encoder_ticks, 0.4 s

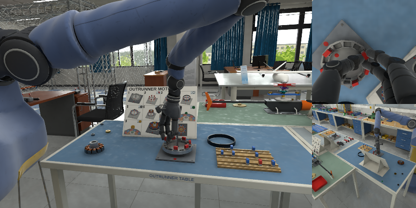R joints 21 106 -41 127 -58 8 89, 439 -592 61, 6 16 -99, 86 49 14, 0, tips 0 -10 176, 15 13 179, -15 5 176. Torso joints 656. Base. Camera -493 -601 441, 97 6 -23, 6 -100 -4
2287,3259,1587,3491,1383,2133,3059,0,0,-10,176,15,13,179,-15,5,176,656,0,0,2048

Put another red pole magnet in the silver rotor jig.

2284,3253,1580,3488,1388,2125,3055,0,0,-2,173,15,1,174,-15,4,175,656,0,0,2048
